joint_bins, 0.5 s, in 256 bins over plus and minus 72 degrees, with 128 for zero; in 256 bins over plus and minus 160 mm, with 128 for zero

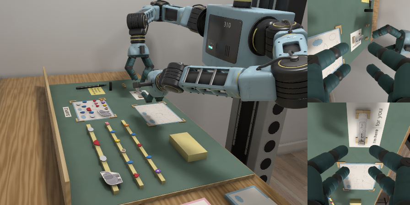R joints 105 80 -108 136 -82 74 52, 343 -212 98, 0 25 -97, -100 -3 -1, 29, tips 19 -23 131, 19 22 130, -19 23 131, -19 -23 130. L joints 78 57 -97 122 -51 27 -61, 383 -10 124, 0 -90 -43, 0 -43 90, 26, tips 19 20 131, 19 -22 131, -19 -20 131, -19 20 130. Torso joints 632. Base. Camera 737 875 451, -36 -85 -37, -93 37 5

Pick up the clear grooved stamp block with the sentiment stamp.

121 127 125 129 119 122 130 68 128 128 128 128 128 128 128 128 128 128 128 128 86 123 162 115 164 138 78 69 129 128 128 128 128 128 128 128 128 128 128 128 128 128 128 128
